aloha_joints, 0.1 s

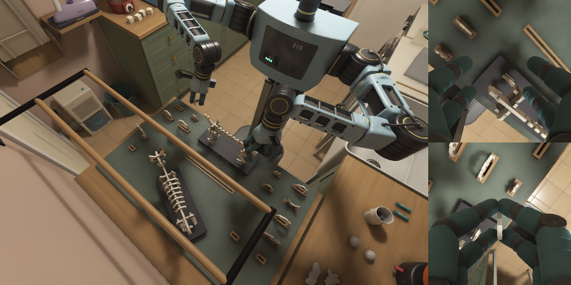R joints 116 50 -108 125 -86 90 37, 406 -192 1069, 12 -18 -98, -82 -57 0, 0, tips 19 -8 130, 19 5 131, -19 9 131, -19 -9 131. L joints 93 43 -87 119 -102 95 29, 452 137 1065, 27 10 -96, 68 -73 12, 54, tips 19 35 131, 19 -35 131, -19 -35 131, -19 34 131. Torso joints 752. Base. Camera 778 194 1661, -39 -30 -87, -63 78 1
[1.630, 0.754, -1.514, 2.079, -1.784, 1.664, 0.503, 0.48, 0.019, 0.035, 0.131, 0.019, -0.035, 0.131, -0.019, -0.035, 0.131, -0.019, 0.034, 0.131, 2.016, 0.872, -1.884, 2.174, -1.495, 1.577, 0.642, 0.00, 0.019, -0.008, 0.130, 0.019, 0.005, 0.131, -0.019, 0.009, 0.131, -0.019, -0.009, 0.131, 0.752, 0.000, 0.000, 0.000]

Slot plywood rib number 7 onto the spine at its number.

[1.606, 0.872, -1.564, 2.161, -1.905, 1.574, 0.267, 0.48, 0.019, 0.035, 0.131, 0.019, -0.036, 0.131, -0.019, -0.035, 0.131, -0.019, 0.035, 0.131, 2.019, 0.699, -1.805, 2.096, -1.431, 1.556, 0.505, 0.00, 0.019, -0.005, 0.129, 0.019, 0.002, 0.129, -0.019, 0.004, 0.129, -0.019, -0.004, 0.129, 0.752, 0.000, 0.000, 0.000]
